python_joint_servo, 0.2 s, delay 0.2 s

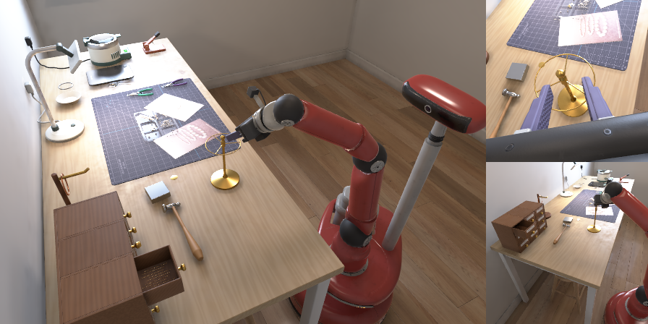R joints 33 0 -23 59 -36 85 41, 191 -424 210, -21 -74 -64, -96 27 0, 40. Torso joints 89. Camera 970 -105 822, -71 -27 -65, -35 94 -1
arm.servo_j([0.573, -0.001, -0.400, 1.032, -0.630, 1.480, 0.723])
arm.gripper.move(0.040)
torso.move(0.089)

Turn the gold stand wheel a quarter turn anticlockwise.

arm.servo_j([0.615, 0.043, -0.438, 1.041, -0.571, 1.406, 0.699])
arm.gripper.move(0.037)
